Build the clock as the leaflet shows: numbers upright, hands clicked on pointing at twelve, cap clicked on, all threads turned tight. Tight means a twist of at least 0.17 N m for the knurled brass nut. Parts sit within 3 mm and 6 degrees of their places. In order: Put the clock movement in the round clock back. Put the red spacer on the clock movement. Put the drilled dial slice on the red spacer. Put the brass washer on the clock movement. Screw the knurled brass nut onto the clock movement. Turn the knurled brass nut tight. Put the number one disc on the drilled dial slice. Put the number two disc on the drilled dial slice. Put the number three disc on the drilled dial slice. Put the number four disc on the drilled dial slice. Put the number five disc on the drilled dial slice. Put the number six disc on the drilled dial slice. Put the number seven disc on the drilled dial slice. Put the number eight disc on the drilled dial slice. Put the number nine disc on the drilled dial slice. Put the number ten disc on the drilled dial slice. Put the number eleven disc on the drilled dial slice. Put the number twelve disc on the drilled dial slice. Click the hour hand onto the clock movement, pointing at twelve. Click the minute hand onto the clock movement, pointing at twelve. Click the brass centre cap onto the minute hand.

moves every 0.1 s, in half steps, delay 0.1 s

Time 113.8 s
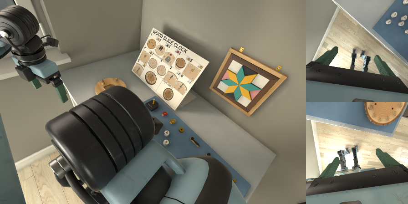C547 R493585266500600500590500456110e541566218 L426595338501600500590500456110e355567327

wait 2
Le506514509
Le508526514
R503502501 L501502497e510524513
R516512507 L509510479e509514507
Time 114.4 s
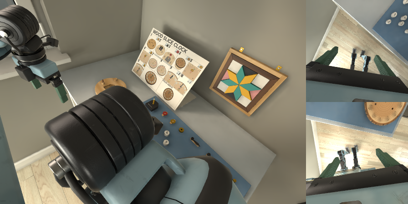C547 R493585266500600500590500456110e541566218 L426595338501600500590499456110e355569329

R532524515 L520518453
R552538522 L532528429
R562546527 L537532414
R567552529 L539536407
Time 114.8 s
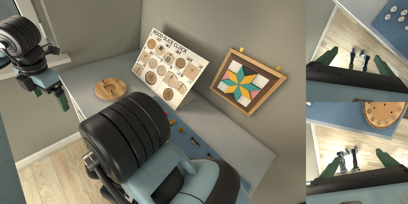C547 R499590269500600500590500456110e543571217 L430598329501600500590500456110e358571330

R568552531e518536486 L539538407e536492494
R568552531e516534487 L539538409
R566550530e513530490 L538536410
R555542525 L538536410
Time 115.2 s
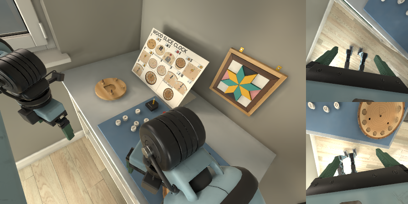C547 R514601275500600500590500456110e548580215 L439606309500600501590500456110e366570329

R542530518 L538536410e568514492
R521516509 L532530423e562520495
L525522443e546512492
L513512469
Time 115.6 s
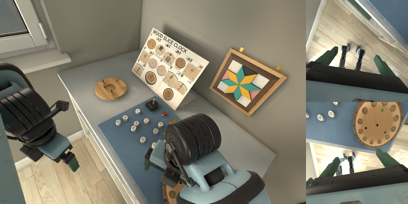C547 R523608279500600500590500456110e549584214 L447614291500600501590500456110e380571327

hold
hold
hold
hold
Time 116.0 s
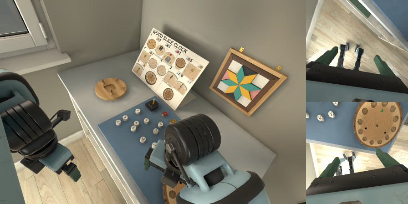C547 R523608280500600500590499456110e549584214 L449616287501600500590500456110e383572326

Le506514504
L500500500e514532509
R501500502 Le519538510
hold
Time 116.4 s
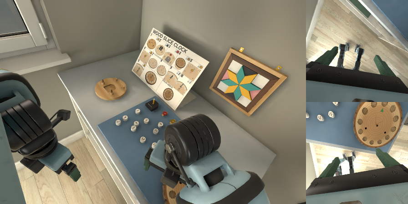C547 R523608279500600500590499456110e549584214 L448615287501600500590500456110e384575327

hold
hold
L500500500 B501501500
B505504500
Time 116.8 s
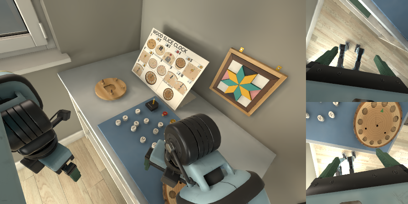C547 R523608280500600500590499456110e549584214 L449615287501600500590500456110e385578328

B512510501
B519516502
B525521502
B530525503
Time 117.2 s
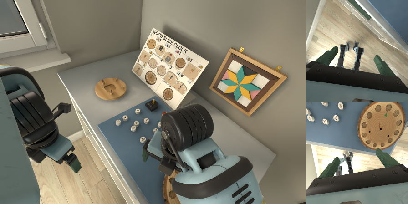C547 R521608287500600500590500457110e548584220 L446615294501600500590500457110e384578333

B534529503
B538532503
B541534504
B542535504
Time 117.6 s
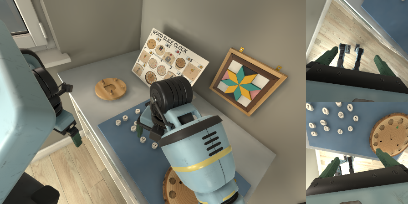C547 R516608308500600500590500457110e543584240 L441615314501600500590500457110e378578352

B543536504
B543536504
B542535504
B540533503
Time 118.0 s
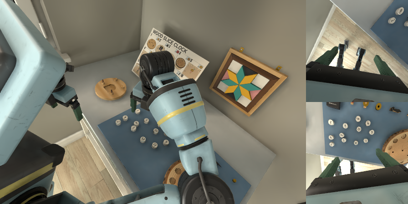C547 R508608334501600500591499459110e537584265 L434615339501600500591500459110e370578375

B536531503
B532527503
B527523502
B522518502
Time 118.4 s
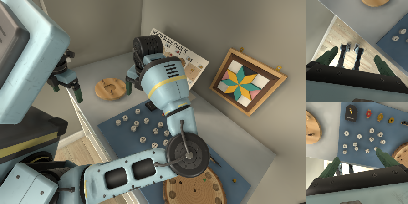C547 R502608354501600500591499459110e531584287 L427615359501600500591499459110e364578395

B516513502
B509508501
hold
hold
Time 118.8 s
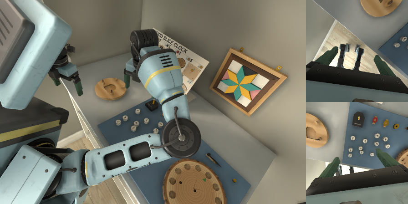C547 R500608362501600500592499460110e528584297 L425616366501600500592499460110e360578404

hold
hold
hold
hold
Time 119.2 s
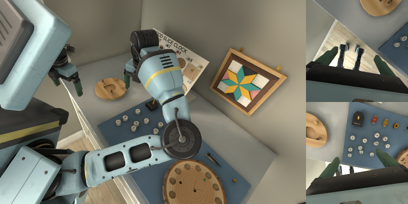C547 R500608362500600500592499460110e528584297 L425615366501600500591500460110e360578404

hold
R513516516500510500460
R528536534500520500460
R544554551500530500463
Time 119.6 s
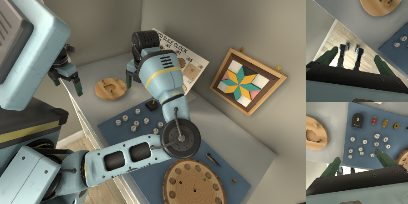C547 R502610364500600500589500455098e528584297 L425615366501600500591500460110e360578404

R553566563500536500500
R557570568500538500500
R556568566502538499500e494516533
R545554553502532499500
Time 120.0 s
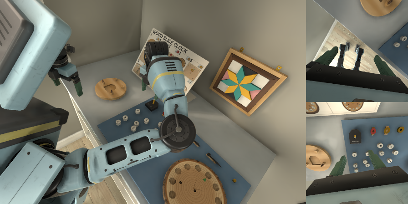C547 R513624377500600499574500433068e528589304 L425615366501600500591500460110e360578404

R532538537502522499500
R516520519502512499500
R507506506
hold
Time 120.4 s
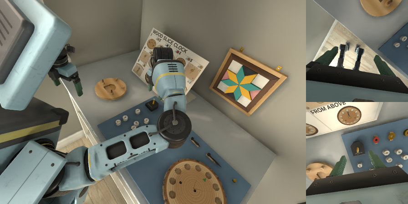C547 R519631384500600500564500423068e527591309 L425615366501600500591500460110e360578404

hold
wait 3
R499524498
R499550498
R501564497
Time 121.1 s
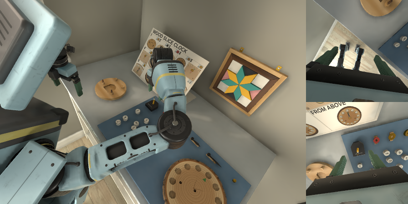C547 R519633384500600500564500423068e527592308 L425615366501600500591500460110e360578404

R499564498
R499556498
R499544498
R500524500
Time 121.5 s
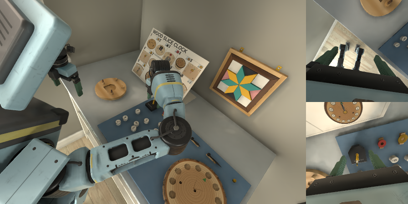C547 R519647383500600500564500423068e529598307 L425615366501600500591500460110e360578404

R500508500500500500460
R500500500500500500460
R500500500500500500460
R500500500500500500460
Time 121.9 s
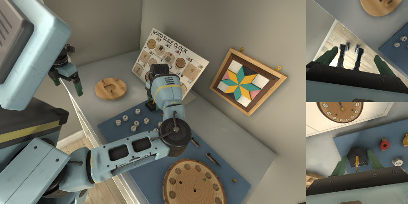C547 R519650383500600500564500423053e529600307 L425615366501600500591500460110e360578404

R500496500500500500490
R500480500500500500490
R496460501500500500490
R473442513
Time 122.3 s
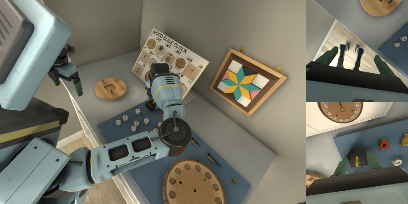C547 R519648383500600500564500423053e529599307 L425615366501600500591500460110e360578404

R446436526e482466535
R416456538e474470553
R398484547e467482564
R389498550e458488568
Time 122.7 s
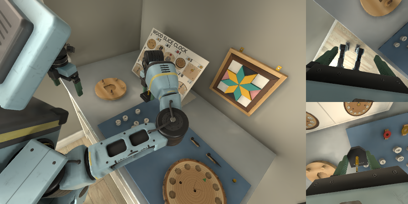C547 R508637388500600500564500423053e525593314 L425615366501600500591500460110e360577404

R389498550e454488570
R391498550e449492572
R389496550e441492573
R389498550e435490569
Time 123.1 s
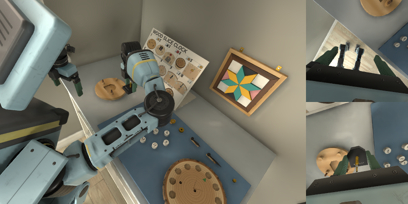C547 R484636399500600500564500423053e515591329 L425615366501600500591500460110e360578404

R392500547
R412510539
R436520529
R467528515
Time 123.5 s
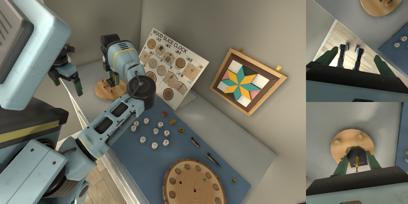C547 R461637409500600500564500423053e501590343 L425615366501600500591500460110e360578404

R489530504
R500518500
R502506499
hold
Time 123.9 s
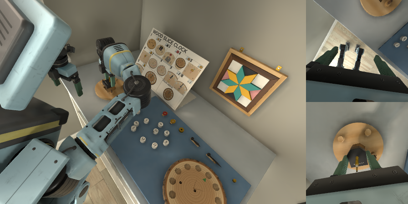C547 R457642411500600500564500423053e498592346 L425615366501600500591500460110e360578404

R500500500
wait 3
R502508499
R503516497
R503520497
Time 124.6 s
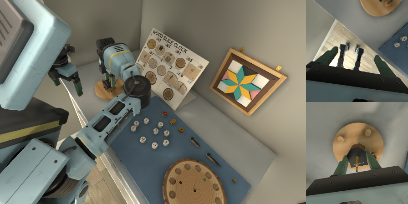C547 R457643411500600501564500423053e499593346 L425615366501600500591500460110e360578404

R504518499
R502514499
R500510500
R500508500
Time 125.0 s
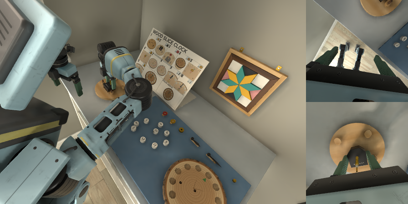C547 R458647410500600501564500423053e500595345 L425615366501600500591500460110e360578404

R499508498
R499506498
R500508500
R501508502
